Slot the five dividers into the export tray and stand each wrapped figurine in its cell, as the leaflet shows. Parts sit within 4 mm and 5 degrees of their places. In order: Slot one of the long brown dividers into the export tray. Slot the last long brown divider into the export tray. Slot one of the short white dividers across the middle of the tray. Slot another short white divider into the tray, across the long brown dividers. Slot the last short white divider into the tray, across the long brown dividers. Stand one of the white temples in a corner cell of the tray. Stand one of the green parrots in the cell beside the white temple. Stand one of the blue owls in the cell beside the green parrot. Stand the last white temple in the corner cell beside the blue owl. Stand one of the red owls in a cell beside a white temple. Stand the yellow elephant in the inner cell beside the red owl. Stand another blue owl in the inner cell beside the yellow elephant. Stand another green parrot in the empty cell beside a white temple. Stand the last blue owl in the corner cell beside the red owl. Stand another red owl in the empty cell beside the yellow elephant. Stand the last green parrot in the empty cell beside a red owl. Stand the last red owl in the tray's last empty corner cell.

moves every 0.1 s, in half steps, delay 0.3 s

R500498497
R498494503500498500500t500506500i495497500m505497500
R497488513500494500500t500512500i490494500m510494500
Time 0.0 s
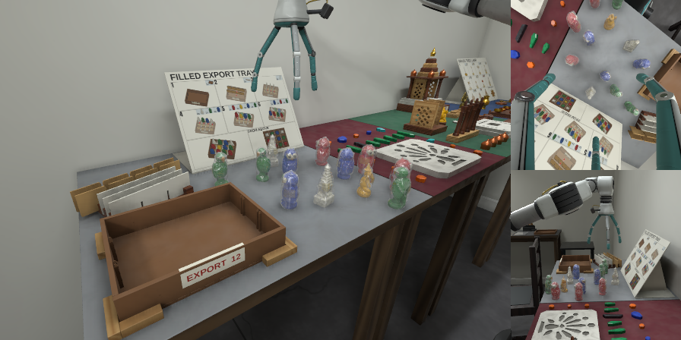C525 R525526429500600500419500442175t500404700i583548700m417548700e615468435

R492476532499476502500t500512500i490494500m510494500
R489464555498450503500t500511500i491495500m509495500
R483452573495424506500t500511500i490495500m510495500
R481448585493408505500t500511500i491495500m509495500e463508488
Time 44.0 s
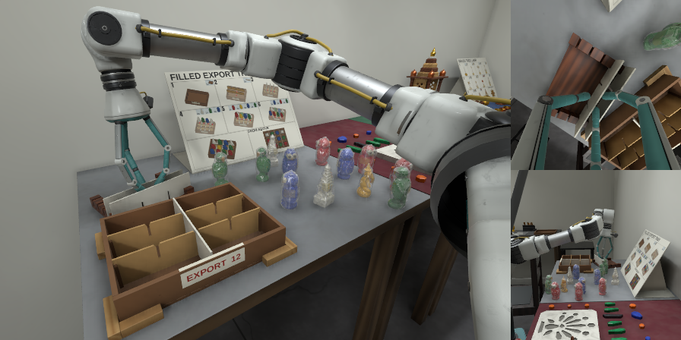C525 R444570381511599491577485438025t500481699i516510699m483509699e527508403

Rt500507499
Rt500506499
Rt500506499m500499500
Rt500507499i500498501
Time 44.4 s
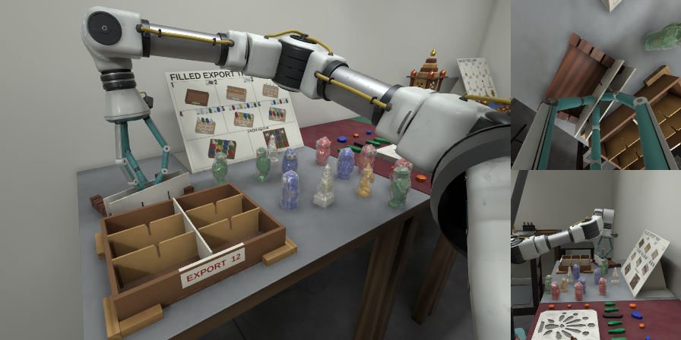C525 R444570381511599491577485438013t500494696i513508699m486508699e527508403

R502498496i500496501m501496501
Ri499495500m501495500
Ri499493499m501494500
Ri499493498m501493499
hold
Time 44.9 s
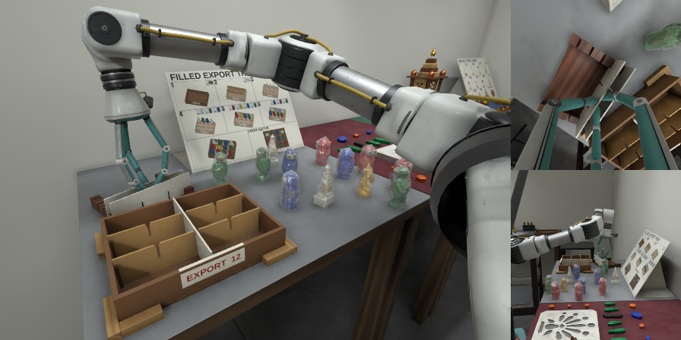C525 R444569381511599491577485438011t500497697i513508701m486508700e527508403

R501492497
R501476497
R501452497
R501426497
R507416493500504500500e497458480
R519424486500506500500e512446485
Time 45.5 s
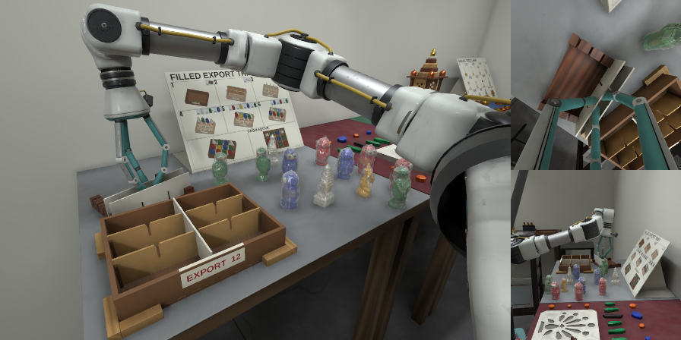C525 R444568381511599491577485438011t500496698i513508700m486507701e527508403

R541444475501526497500e538444500
R564466463501558497500e563454522
R580482458500588496500e581462537
R588490453498608497500e595470543
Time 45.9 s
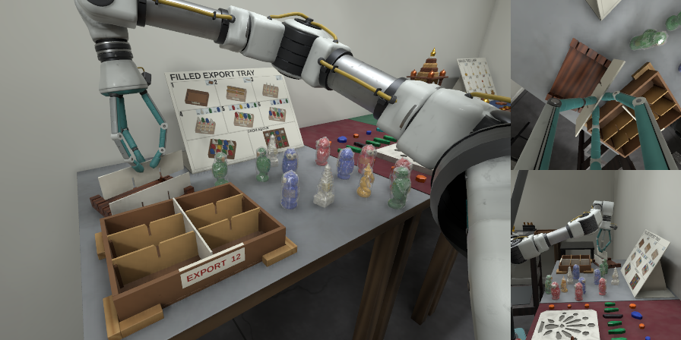C525 R447555379511599490574485434011t500496698i513508700m486507701e529499401

R588496453495618496500
R587498451495622496500
R585498452493624497500
R587498451493624497500e609476524
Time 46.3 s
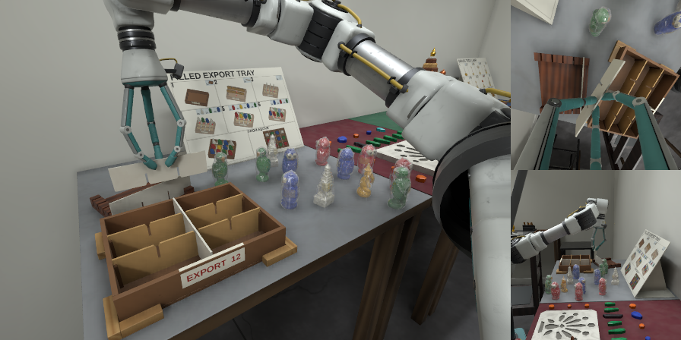C525 R458552373506599486536485408011t500496698i514507700m486507701e540493405

R589498450493624497500e610470514
R590498447493624497500e607474509
R587500446494608499500e593492513
R582506450496582500500e573514519
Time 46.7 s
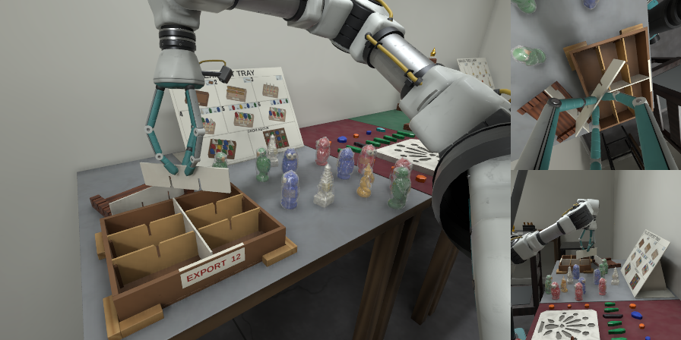C525 R474553364494598482459482411011t500496698i514507700m486507701e563487411

R565512460496552500500e548522517
R543516474
R521516485
R509512492
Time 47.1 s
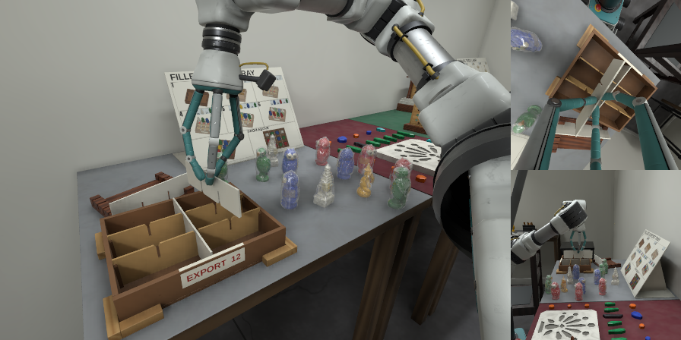C525 R485553357485598485422479441011t500496698i514507700m486507701e574486412

R504508495
hold
R501502497
R501500497
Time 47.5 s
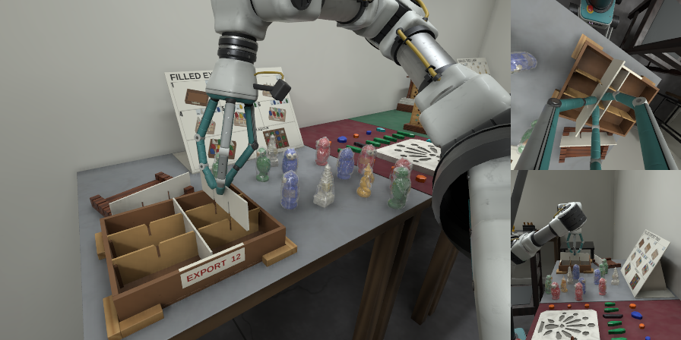C525 R489556355484598485418479447011t500496698i514507700m486507701e578488414

hold
hold
R501500497503500501500
R501504497504500502500
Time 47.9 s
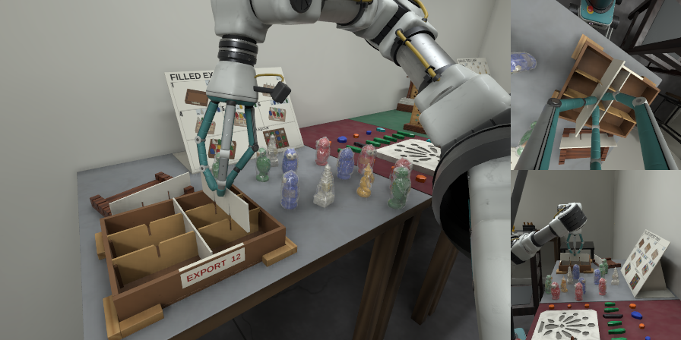C525 R490557355485598485418479447011t500496698i514507700m486507701e578488414

R501508497
R501508497
R499508498
R499506498
R500504500
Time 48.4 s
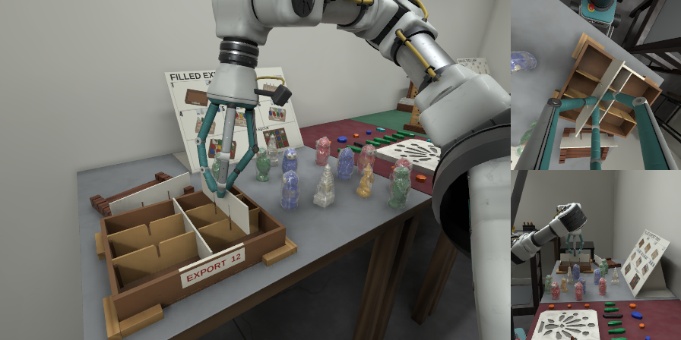C525 R489558355484598486418479447011t500496698i514507700m486507701e578488414

R500502500
R499504498501500502500
R500506496504500502500
R501510494505500504500
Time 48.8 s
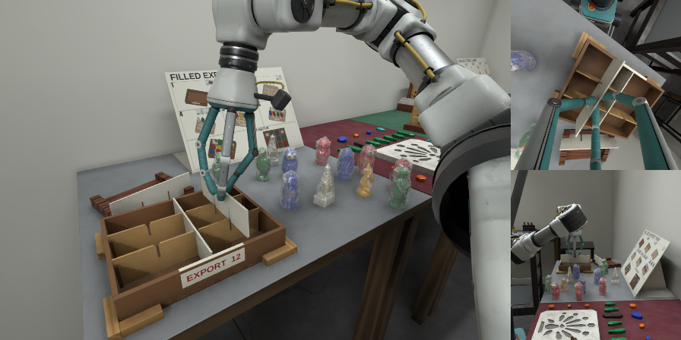C525 R489559355484598486418479447011t500496698i514507700m486507701e578489415

R505512492507500503500
hold
R502504496504500502500
hold
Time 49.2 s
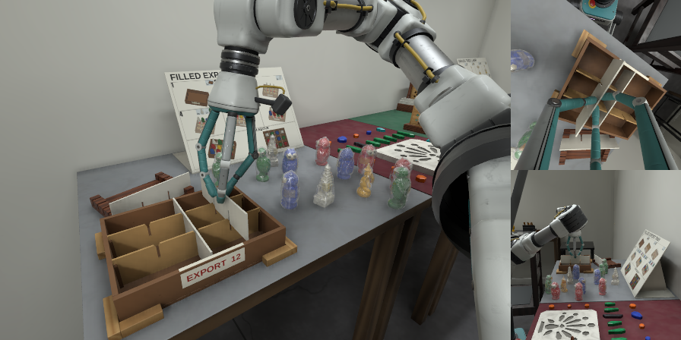C525 R489561355482598488418479447011t500496698i514507700m486507701e578489415

hold
hold
R500506496
R500514496
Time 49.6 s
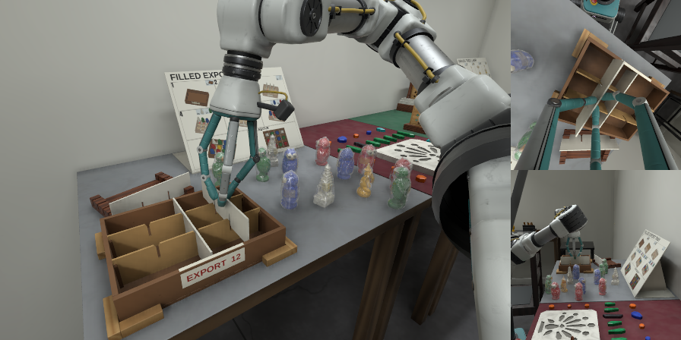C525 R489562355481598490418479446011t500496698i513507700m486507701e578489415

R501524497
R501530497e499512506
R501532497
R501528497
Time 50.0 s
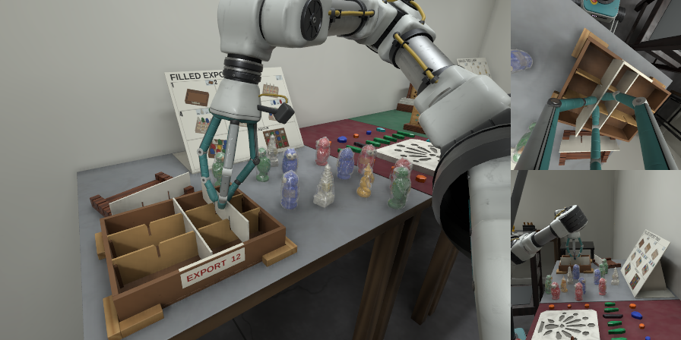C525 R489563355481598490418479446011t500496698i513507700m486507701e577490415

R502522496
R501512497
R501506497
hold
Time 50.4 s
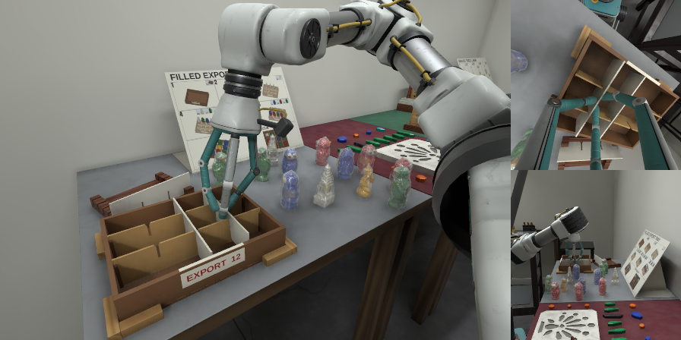C525 R489569355481598490418479446011t500496698i513507700m486507701e577492416

hold
hold
Rt500505498i500500499m500500499
Rt500502500i500500499
